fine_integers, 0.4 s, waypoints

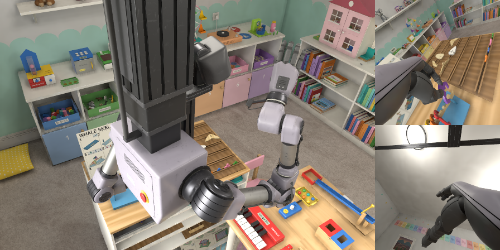R 461 -76 909, 87 49 4, -3 -3 100, 96, tips 15 -12 123, 26 105 124, 5 106 125, -16 106 122, -40 102 103. L 278 350 186, 6 -4 -100, -72 -69 -2, 2, tips 14 -34 124, 21 -57 125, 5 -45 63, -12 -42 56, -28 -40 51. Base. Camera -365 -600 1388, 48 60 -64, 79 -62 2
46106,-7642,90906,9111,15424,16099,9600,1500,-1208,12305,2592,10546,12443,500,10635,12531,-1611,10621,12173,-3973,10204,10318,27825,34973,18609,28814,-12245,1150,187,1426,-3401,12369,2133,-5712,12505,500,-4465,6298,-1170,-4224,5646,-2764,-3966,5078,0,0,0

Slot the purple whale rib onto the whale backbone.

46105,-7627,90902,9121,15416,16098,9600,1499,-1201,12307,2592,10539,12445,500,10631,12533,-1610,10615,12175,-3972,10200,10320,18369,37564,20830,30932,-5748,888,32,1599,-4456,12059,2036,-4681,12105,500,-4467,6289,-1147,-4147,5698,-2741,-3974,5071,5,-3,-1
